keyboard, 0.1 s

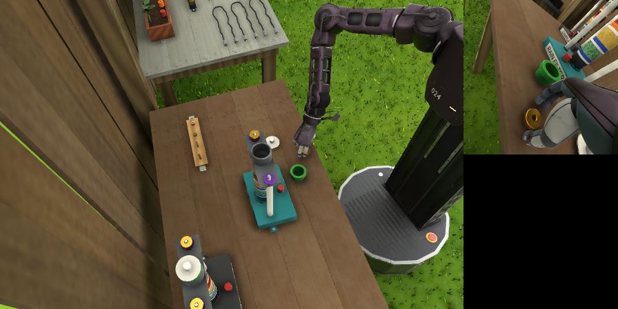R 170 1077 709, 0 100 0, -52 0 -85, 44, tips 13 11 104, 20 68 105, 5 68 105, -8 34 55, -18 33 50. Base. Camera 1099, -9 83 55, 99 10 0

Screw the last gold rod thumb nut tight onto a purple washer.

> d1 f2 s1 x1
